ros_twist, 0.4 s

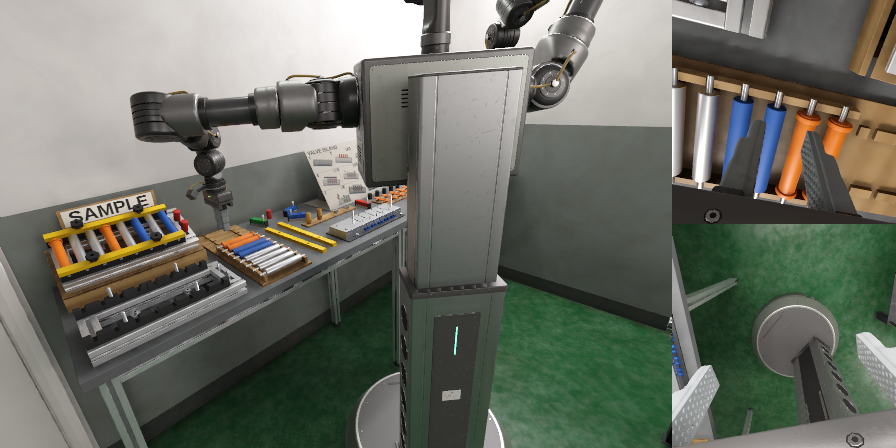R 316 -282 423, 0 0 -100, -62 -78 0, 110. L 260 616 131, 0 0 -100, 76 65 0, 30. Base. Camera -780 267 525, 93 -2 -38, -5 -100 -7

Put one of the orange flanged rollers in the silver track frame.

right_twist: {linear: {x: 0.000, y: 0.000, z: 0.000}, angular: {x: 0.00, y: 0.00, z: 0.00}}
right_gripper: {position: 0.110}
left_twist: {linear: {x: 0.184, y: -0.005, z: -0.024}, angular: {x: 0.00, y: 0.00, z: 0.00}}
left_gripper: {position: 0.030}
cmd_vel: {linear: {x: 0.000, y: 0.000}, angular: {z: 0.000}}
